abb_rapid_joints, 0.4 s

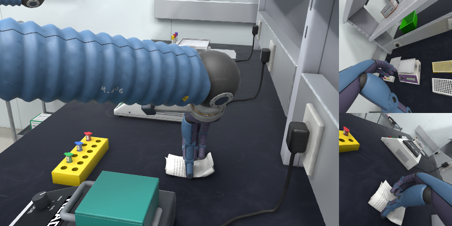R joints 93 87 -102 83 126 -62 -69, 598 -751 16, -3 1 -100, 60 80 -1, 49, tips 16 9 144, 23 72 142, 6 73 142, -10 74 138. L joints 85 4 -46 78 35 -107 47, 843 -83 374, 0 0 -100, -100 0 0, 116, tips 15 27 139, 23 -111 142, 6 -111 142, -10 -112 137. Torso joints 354. Camera 239 -1185 373, 52 75 -40, 83 -56 2
T_ROB_R: MoveAbsJ [92.6,86.5,-102.1,82.6,126.4,-62.3,-68.7], vmax, fine, tool0;
T_ROB_R: g_MoveTo 48.8;
T_ROB_R: Set_thumb [15.6,9.0,144.0];
T_ROB_R: Set_index [23.1,72.4,142.5];
T_ROB_R: Set_middle [5.7,73.2,142.3];
T_ROB_R: Set_ring [-10.3,73.6,137.7];
T_ROB_L: MoveAbsJ [84.6,4.5,-46.4,78.5,35.3,-107.2,46.8], vmax, fine, tool0;
T_ROB_L: g_MoveTo 116.2;
T_ROB_L: Set_thumb [15.2,26.8,138.8];
T_ROB_L: Set_index [23.0,-110.9,142.2];
T_ROB_L: Set_middle [6.0,-110.9,142.1];
T_ROB_L: Set_ring [-10.5,-111.6,137.4];
Set_torso [354.1];

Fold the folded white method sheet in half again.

T_ROB_R: MoveAbsJ [93.4,87.1,-100.6,83.3,125.3,-64.0,-66.7], vmax, fine, tool0;
T_ROB_R: g_MoveTo 80.3;
T_ROB_R: Set_thumb [15.0,-7.5,141.6];
T_ROB_R: Set_index [23.1,90.0,142.3];
T_ROB_R: Set_middle [6.0,90.5,141.9];
T_ROB_R: Set_ring [-10.4,90.7,137.3];
T_ROB_L: MoveAbsJ [84.6,4.5,-46.4,78.6,35.3,-107.2,46.8], vmax, fine, tool0;
